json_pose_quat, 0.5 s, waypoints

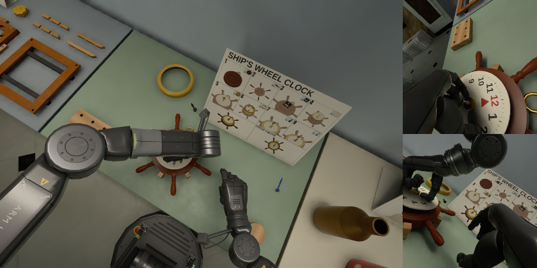R 477 -50 96, 37 32 -87, 77 42 48, 30, tips 14 16 125, 15 77 125, 6 43 74, -10 40 66, -22 39 59. L 489 144 61, 0 0 -100, 39 -92 0, 16, tips 17 -26 106, 17 -69 108, 7 -44 70, -10 -40 60, -21 -39 55. Base. Camera 361 9 788, 30 11 -95, 50 -86 6
{"right": {"position": [0.477, -0.050, 0.096], "rotation": [0.083, 0.481, 0.839, 0.241], "gripper": 0.030, "thumb": [0.014, 0.016, 0.125], "index": [0.015, 0.077, 0.125], "middle": [0.006, 0.043, 0.074], "ring": [-0.010, 0.040, 0.066], "little": [-0.022, 0.039, 0.059]}, "left": {"position": [0.489, 0.144, 0.061], "rotation": [0.001, 0.980, 0.200, 0.000], "gripper": 0.016, "thumb": [0.017, -0.026, 0.106], "index": [0.017, -0.069, 0.108], "middle": [0.007, -0.044, 0.070], "ring": [-0.010, -0.040, 0.060], "little": [-0.021, -0.039, 0.055]}, "base": [0.000, 0.000, 0.000]}

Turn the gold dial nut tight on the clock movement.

{"right": {"rotation": [0.084, 0.481, 0.839, 0.241], "gripper": 0.029, "thumb": [0.015, 0.016, 0.125], "index": [0.015, 0.078, 0.125], "middle": [0.006, 0.044, 0.075], "ring": [-0.010, 0.040, 0.067], "little": [-0.021, 0.039, 0.059]}, "left": {"position": [0.492, 0.143, 0.061], "rotation": [0.003, 0.731, 0.683, 0.000], "index": [0.017, -0.068, 0.107], "middle": [0.007, -0.044, 0.074], "ring": [-0.010, -0.040, 0.065], "little": [-0.021, -0.039, 0.059]}}
